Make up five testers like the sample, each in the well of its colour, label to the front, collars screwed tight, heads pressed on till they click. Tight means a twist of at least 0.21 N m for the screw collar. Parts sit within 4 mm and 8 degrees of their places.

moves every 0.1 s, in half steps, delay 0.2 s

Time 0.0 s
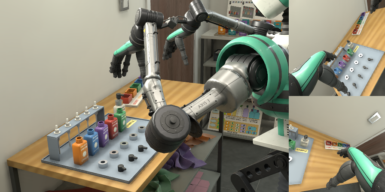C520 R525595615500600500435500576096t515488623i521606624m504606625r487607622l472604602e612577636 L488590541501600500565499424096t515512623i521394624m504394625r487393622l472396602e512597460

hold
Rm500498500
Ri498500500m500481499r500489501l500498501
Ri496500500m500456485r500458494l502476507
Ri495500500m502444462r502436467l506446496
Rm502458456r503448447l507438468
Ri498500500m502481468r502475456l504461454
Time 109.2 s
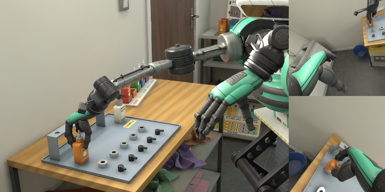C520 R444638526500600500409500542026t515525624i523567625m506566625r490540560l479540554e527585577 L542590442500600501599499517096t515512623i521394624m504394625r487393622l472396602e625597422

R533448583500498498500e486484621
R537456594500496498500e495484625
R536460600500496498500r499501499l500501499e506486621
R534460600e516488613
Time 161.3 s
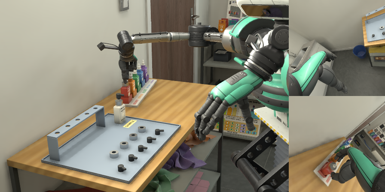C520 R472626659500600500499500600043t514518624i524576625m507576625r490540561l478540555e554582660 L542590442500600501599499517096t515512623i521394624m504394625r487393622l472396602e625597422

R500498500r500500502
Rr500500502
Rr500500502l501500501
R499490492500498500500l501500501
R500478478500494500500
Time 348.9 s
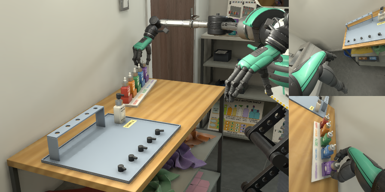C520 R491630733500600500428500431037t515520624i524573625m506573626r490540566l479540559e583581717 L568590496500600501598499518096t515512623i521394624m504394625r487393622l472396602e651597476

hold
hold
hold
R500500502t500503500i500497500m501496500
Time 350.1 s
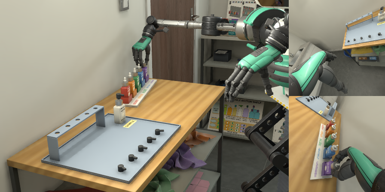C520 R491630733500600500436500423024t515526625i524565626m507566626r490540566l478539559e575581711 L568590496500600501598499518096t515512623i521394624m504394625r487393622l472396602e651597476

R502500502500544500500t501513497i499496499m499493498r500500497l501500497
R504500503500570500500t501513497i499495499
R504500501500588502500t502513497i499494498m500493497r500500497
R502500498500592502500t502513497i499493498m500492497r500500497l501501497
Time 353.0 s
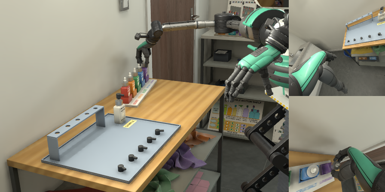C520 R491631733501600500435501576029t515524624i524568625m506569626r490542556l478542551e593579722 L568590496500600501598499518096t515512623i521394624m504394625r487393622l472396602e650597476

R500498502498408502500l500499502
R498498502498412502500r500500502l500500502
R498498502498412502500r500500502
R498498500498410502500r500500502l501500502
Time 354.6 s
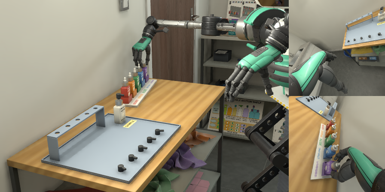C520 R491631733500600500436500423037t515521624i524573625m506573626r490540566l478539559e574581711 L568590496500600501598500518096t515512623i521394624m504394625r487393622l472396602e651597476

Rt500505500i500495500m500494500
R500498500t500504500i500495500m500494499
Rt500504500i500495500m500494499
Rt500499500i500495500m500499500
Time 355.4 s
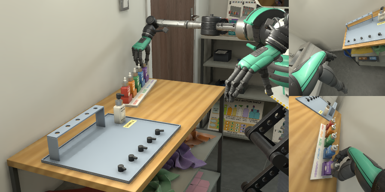C520 R491630733501600500435500424024t515526625i524566625m506565625r490540566l478539559e574581711 L568590496500600501598499518096t515512623i521394624m504394625r487393622l472396602e651597476

R504498501502570502500i499495499m499495498r500500497
R504498501500588502500t502511498i499494499m499493498r500500497l501500498
R502500498500592502500t502513497i499493499l500500498
R500500498500590502500r500500497l500500498
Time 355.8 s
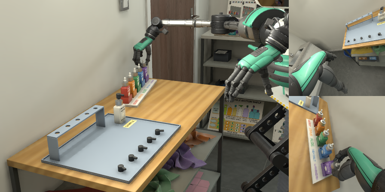C520 R491631733501600501411501454023t515528624i524566625m506566625r490540562l479539556e587580720 L568590496500600501598499518096t515512623i521394624m504394625r487393622l472396602e651597476

R500500498500588502500l500500498
R500500498500586502500r500501497l500501498
R500500498500588500500
R500500500502594500500
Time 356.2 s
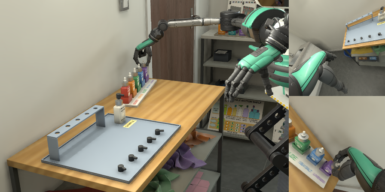C520 R491631733501600500402501517022t515528624i524566626m506565625r490540559l479539554e599577725 L568590496500600501598499518096t515512623i521394624m504394625r487393622l472396602e651597476

R500500500502598500500r500501498l500501498
R500500500502600500500
R500500500500600498500e427510466
R500500498500600498500r499501499
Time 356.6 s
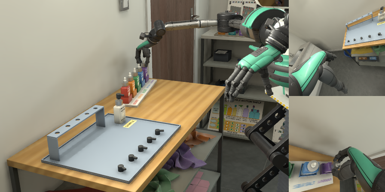C520 R491631733500600499435500576022t515528624i524566626m506565625r490541557l478541552e595579723 L568590496500600501598499518096t515512623i521394624m504394625r487393622l472396602e651597476

R500498498502586498500
R500500498502548498500
hold
hold
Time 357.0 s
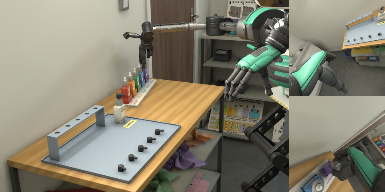C520 R491631733499600500494500600022t515528624i524566626m506565625r490542556l478541551e580581715 L568590496500600501598499518096t515512623i521394624m504394625r487393622l472396602e651597476

hold
hold
Rt501511497m500494498r500501500
R502498500500496500500t501505499i499497499m500497499
R502498500500476500500t500499500i500501500m500501500r500499500
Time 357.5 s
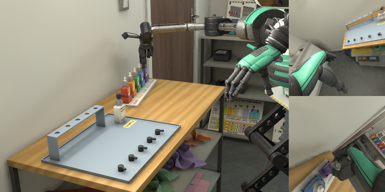C520 R491631733500600500496500600022t515528624i524566626m506565625r489542556l478541551e578581714 L568590496500600501598499518096t515512623i521394624m504394625r487393622l472396602e651597476

R500500500500454500500t500499500r500499500
R500500500498430500500t500499500i500502500m500502500
R502500500498410500500t500498500i500502500m500503500
R502498500500402500500t500496500i500505500m500506500
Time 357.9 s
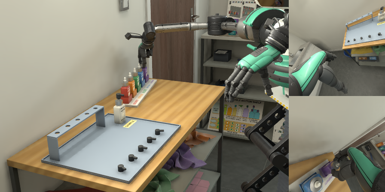C520 R491631733500600500473500596025t515526624i524567626m506566626r490542556l478541551e582581717 L568590496500600501598499518096t515512623i521394624m504394625r487393622l472396602e651597476

R500500500500400500500t500494500i500505500m500506500r500498503l501498502
R500500500498402500500t500496500m500504500r500499506l501498505
R500498500498404502500r500499505l500499504
R500498500498408502500r500500503l500500503
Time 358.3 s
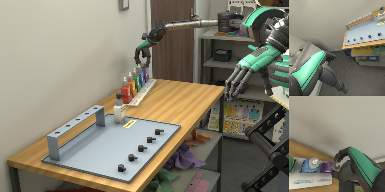C520 R491631732501600500416501555035t515522624i524572626m506573626r490541558l479540552e596578724 L568590496500600501598499518096t515512623i521394624m504394625r487393622l472396602e651597476

R500498502500412502500r500500502l500500503
R498500502500412502500r500500502l500500503
R498500502498410500500r500500502
R498500500498416500500r500500502l501500502
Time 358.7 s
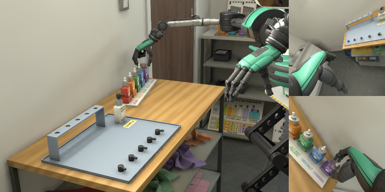C520 R491631733501600501400501491037t515521624i524573626m506573626r490540562l478539557e598578724 L568590496500600501598500518096t515512623i521394624m504394625r487393622l472396602e651597476

R498498500498428502500r500500502e433510465
R500500500500438500500r500500502
R500498500500446500500
R500502498500464498500
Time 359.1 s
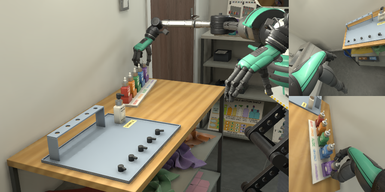C520 R491631733500600500421500439037t515521624i524573626m506573626r490540565l479539559e586581719 L568590496500600501598500518096t515512623i521394624m504394625r487393622l472396602e651597476

hold
hold
hold
hold
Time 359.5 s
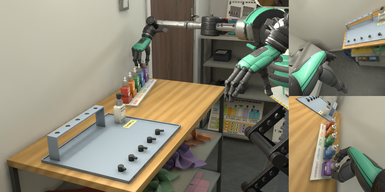C520 R491631732500600500436500423037t515521624i524573626m506573626r490540566l479539559e574581711 L568590496500600501598499518096t515512623i521394624m504394625r487393622l472396602e651597476

hold
R500498500t500505500i500494500m500494500
hold
Ri500494500m500494500
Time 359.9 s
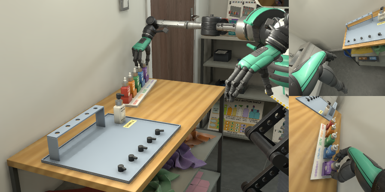C520 R491631733500600500436500423037t515521624i524573626m506573626r490540566l479539559e574581711 L568590496500600501598499518096t515512623i521394624m504394625r487393622l472396602e651597476

Rt500504500i499494500m500494500
Rt500504500i500494500m500494500
Rt500501500i500498499m500499499
Rt500505499i499497499m500498498
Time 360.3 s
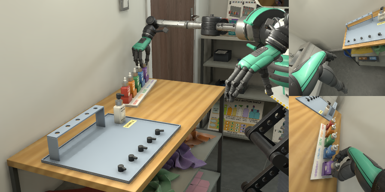C520 R491631733500600500436500423025t515526624i524566626m506566626r490540566l479539559e574581711 L568590496500600501598499518096t515512623i521394624m504394625r487393622l472396602e651597476

R502500502500504500500t501511497i499495498m500496497r500500497l500500498
R502500502500522502500t501515496i499493498m500493497
R502500502502544502500m500493498r500500497l501500497
R502498500500570500500t501512497i499493498r500500497
R502500500500588500500t502513497i499493498m500492498l501501498
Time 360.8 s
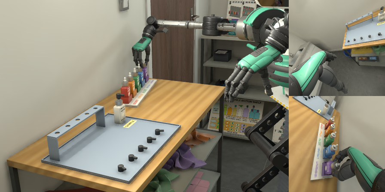C520 R491631733500600500431500428022t515527624i524564625m506565625r490540564l479539558e578581714 L568590496500600501598499518096t515512623i521394624m504394625r487393622l472396602e651597476

R502500498500592502500r500500497l500500498
R502500498500590502500r500500497l500500498
R500500498500588502500l500500498
R500500498500586502500r500501497l500501498
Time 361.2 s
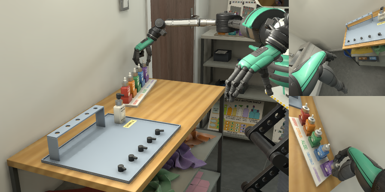C520 R491631733501600500403501477022t514527624i524564625m507565625r490540561l479540555e595578723 L568590496500600501598499518096t515512623i521394624m504394625r487393622l472396602e651597476

R500500498502588502500
R500500498502594500500
R500500498500598500500t503514496r500501499l500501498
R500500500500600500500e439510476
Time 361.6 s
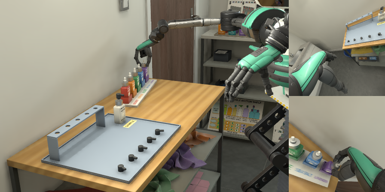C520 R491631733500600500408500540022t515527624i524564625m507565625r490541558l478540553e599577725 L568590496500600501598499518096t515512623i521394624m504394625r487393622l472396602e651597476

R500500500500600498500
R498498500502600498500r499501499
R500500498500586498500
R501500496500548498500
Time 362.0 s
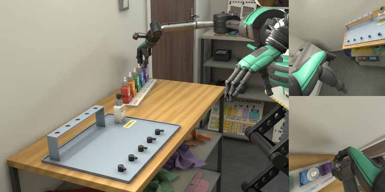C520 R491631733499600499458500591022t515527624i524564625m507565626r490542557l478541551e588580720 L568590496500600501598499518096t515512623i521394624m504394625r487393622l472396602e651597476

R502498498t502512497m499493497r500501499
Rt502509498i499495499m499494498
hold
hold
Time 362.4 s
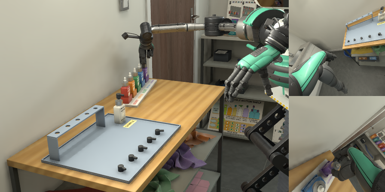C520 R491631732500600500496500600022t515527624i524564625m507565626r490542556l478541551e579581714 L568590496500600501598499518096t515512623i521394624m504394625r487393622l472396602e651597476

Rt501508498i499496499m500495498
R500500500500496500500t500504499i499498499m500498499
R500500500500476500500t500499500i500501500m500501500
R500500500500454500500t500499500
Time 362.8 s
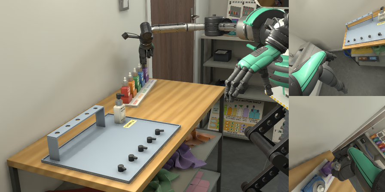C520 R491631732500600500495500600023t516527624i524564625m506565625r490543556l478541551e579581714 L568590496500600501598499518096t515512623i521394624m504394625r487393622l472396602e651597476

R502500500500430500500t500498500i500502500m500502500
R502500500498412500500t500498500i500502500m500503500
R500498500498402500500t500496500i500505500m500505500r500500501
R500498500500400500500t500496500i500507500m500506500r500499502l500499501
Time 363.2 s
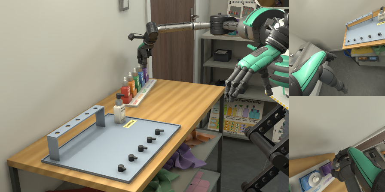C520 R491631733501600500457500590027t516524624i524567626m506567626r490543556l478541551e586581719 L568590496500600501598499518096t515512623i521394624m504394625r487393622l472396602e651597476

R500498500500402502500t499497500i500505500r500498506l501498505
R500500500498406502500i499502500r500499504l500499504
R500498502498410502500r500499506l501499506
R500498502498412502500r500499505
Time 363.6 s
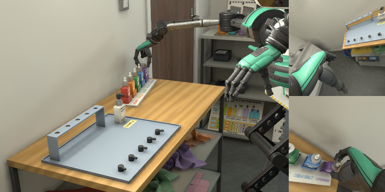C520 R491631732501600501408501540037t515521624i524573626m506573626r490541559l478540553e598578724 L568590496500600501598499518096t515512623i521394624m504394625r487393622l472396602e651597476

R500498502498412502500r500499505l501499504
R498500502498412500500r500500502l500500502
R498500500498416500500r500500501
R498500500500426500500e429510464
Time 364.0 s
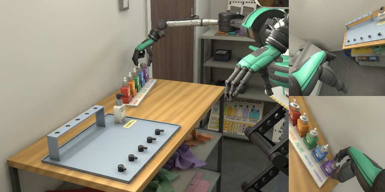C520 R491631733501600500403501476037t515520624i523573626m506573626r490540565l479539559e597578724 L568590496500600501598500518096t515512623i521394624m504394625r487393622l472396602e651597476

R498500502500434500500
R500496500500444500500
R501502496500468500500
R500500498
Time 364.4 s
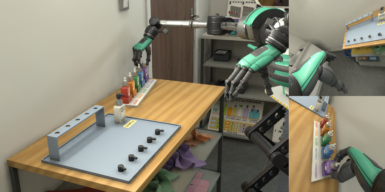C520 R491631733500600500428500430037t515520624i523573626m506573626r490540566l478539559e582581716 L568590496500600501598500518096t515512623i521394624m504394625r487393622l472396602e651597476

hold
hold
hold
Rt500501500i500498500m500498500
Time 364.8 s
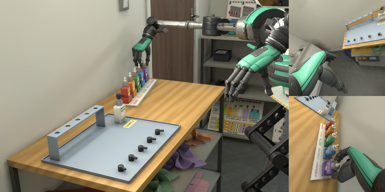C520 R491631732500600500435500424037t515520624i523573626m506573626r490540566l478539559e576581712 L568590496500600501598499518096t515512623i521394624m504394625r487393622l472396602e651597476

R500498502t500505500i500494500m500494500
R500498502
R500500500t500504500i500494500m500494500
Rt500504500i500494500m500494500
Rt500504500i500494500m500494500
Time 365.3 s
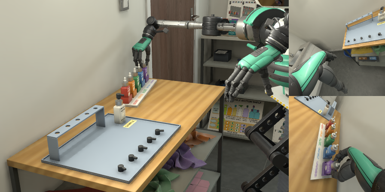C520 R491631733500600500435500424029t515524624i524568626m506568626r490540566l478539559e575581712 L568590496500600501598499518096t515512623i521394624m504394625r487393622l472396602e651597476

Rt500499500i500499500m500499500
R502500500500504500500t500506499i500498499m500498499
R500500502500522500500t501512497i499496498m500496497r500500497l501500497
R502500502500546500500t501516496i499493498m500493497
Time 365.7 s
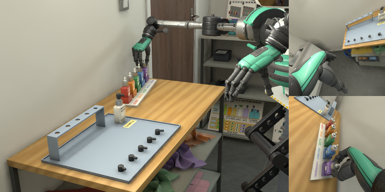C520 R491631732500600500435500424024t515525625i524564626m506564626r490540566l478539559e575581712 L568590496500600501598499518096t515512623i521394624m504394625r487393622l472396602e651597476

R502500500500572500500t502514496r500500497
R504498501500588502500i499492498m500492498r500500497l501500498
R504500499500592502500m500492497l501500498
R502500498500588502500t502513497r500500497l500500498
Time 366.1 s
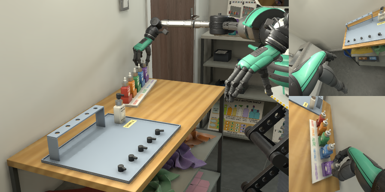C520 R491631733501600501414501448022t514527624i524564625m506565625r490540563l479539557e588580720 L568590496500600501598499518096t515512623i521394624m504394625r487393622l472396602e651597476

R500500498500586502500r500500497l500500498
R500500498500584502500
R500500500500588500500r500501497l500501498
R500500500502592500500
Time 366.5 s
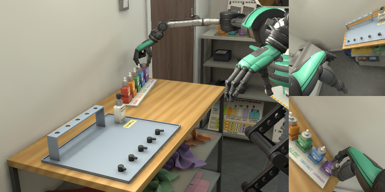C520 R491631733501600500401501510022t514527624i524563625m507564625r490540560l479539554e599577725 L568590496500600501598499518096t515512623i521394624m504394625r487393622l472396602e651597476

R500500498502596500500
R500500498502600500500t503514497r500501499l500501499e439510476
R498500500500600498500
R498498500500598498500
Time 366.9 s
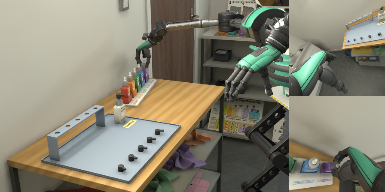C520 R491632733500600499428500569022t514527624i524563625m507564625r490541557l479540552e595579723 L568590496500600501598499518096t515512623i521394624m504394625r487393622l472396602e651597476

R500500498502580498500t503514496r499501499l500501499
R500498498502544498500
hold
hold
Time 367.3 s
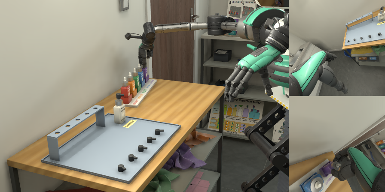C520 R491632733499600499487500599022t515527624i524563625m507564625r490542556l478541551e581581716 L568590496500600501598499518096t515512623i521394624m504394625r487393622l472396602e651597476

hold
hold
Rt502512497i499494498m499494498r500501500
R500498498500496500500t501504499i499498499m500498499
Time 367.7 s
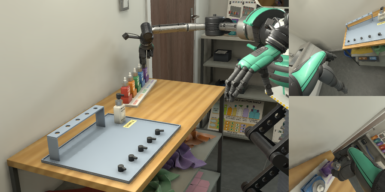C520 R491632733500600500493500600022t515527624i524563625m507564625r490542556l478542551e579581714 L568590496500600501598499518096t515512623i521394624m504394625r487393622l472396602e651597476

R500498500500476500500t500499500i500501500m500501500r500499500
R502500500500454500500t500499500i500501500r500499500
R502500500500434500500t500498500i500502500m500502500
R502500500498420500500t499498500i500502500m500502500
R500498500498414500500t499495500i500506500m500506500r500500501l500500501
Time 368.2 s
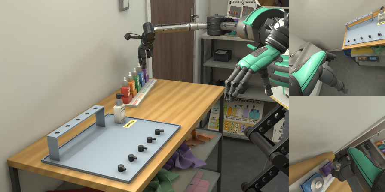C520 R491632732500600500476500597025t516525624i524565625m506565625r490542556l478542551e583581717 L568590496500600501598499518096t515512623i521394624m504394625r487393622l472396602e651597476

R500498500500412500500i500508500m500507500r500499502l500498504
R500498500500412502500t500498500m500505500r500499506l500499503
R500500502498412502500i499503500r500499505l501499504
R500498502498414502500i499500500
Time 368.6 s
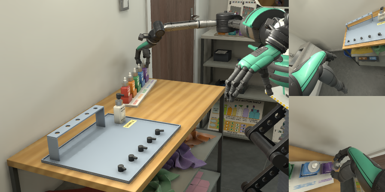C520 R491632732501600500425501566035t515521624i524571626m506571625r490541557l478541552e595578723 L568590496500600501598499518096t515512623i521394624m504394625r487393622l472396602e651597476

R500498502498420502500r500500502l501498504
R500498502500448502500i500499500r500500502
R498498502500478502500r500500502l501499503
Rr500500502l500500502
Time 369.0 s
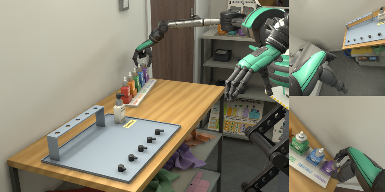C520 R491632732501600500400501509037t515521624i523574626m506573625r490540562l478540556e599577725 L568590496500600501598499518096t515512623i521394624m504394625r487393622l472396602e651597476

Rr500500502
Rt500502500i500497500m500498500r500500502
R502500500t500505500i500495500m500495500
Ri500495500m500495500
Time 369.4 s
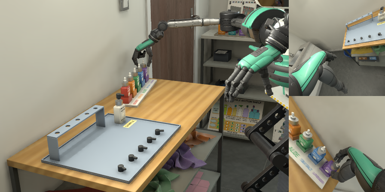C520 R491631733500600500400500500037t515521624i524573626m506573625r490540565l478539559e599578725 L568590496500600501598499518096t515512623i521394624m504394625r487393622l472396602e651597476

R502500500t500504500i500494500m500495500
Rt500504500i500494500m500495500
Rt500504500i500494500m500495500
Rt500503499i500497499m500498499
